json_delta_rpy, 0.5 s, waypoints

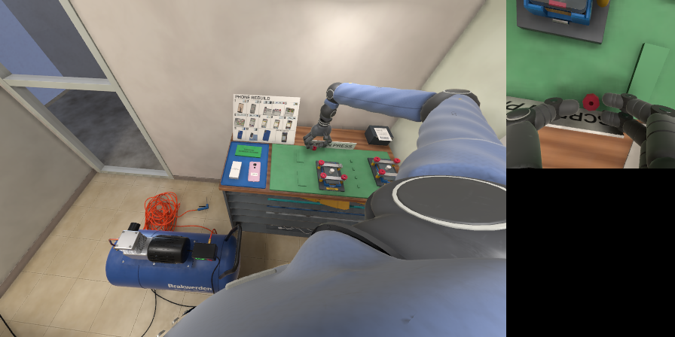R 665 -766 42, 0 0 -100, 46 89 0, 33, tips 0 -29 158, 15 27 160, -15 27 160. Base. Head -28 52. Camera 122 -46 878, 54 -28 -79, -47 -88 0

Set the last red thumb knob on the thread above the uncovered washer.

{"arm": {"position": {"x": 0.3, "y": -0.1, "z": -22.1}, "rotation": {"roll": 0.5, "pitch": 0.1, "yaw": -0.3}, "thumb": {"thumb_x": 0.0, "thumb_y": 0.1, "thumb_z": 0.0}, "index": {"index_x": 0.0, "index_y": 0.3, "index_z": -0.4}, "middle": {"middle_x": 0.0, "middle_y": -0.1, "middle_z": 0.8}}, "head": {"pan": 0.1, "tilt": 0.0}}
